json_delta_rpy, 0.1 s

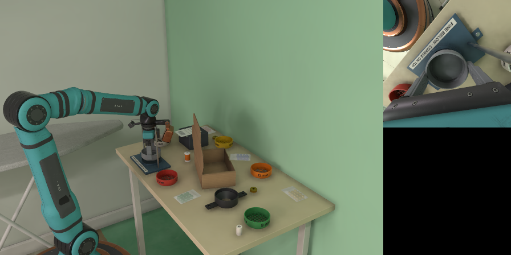R 495 103 54, 0 0 -100, 61 79 0, 91. Camera -273 -1287 870, 54 74 -41, 80 -60 -3

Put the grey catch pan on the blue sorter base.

{"arm": {"position": {"x": -1.2, "y": -0.4, "z": -2.6}, "rotation": {"roll": -0.2, "pitch": 0.2, "yaw": 0.0}, "grip": 0.77}}
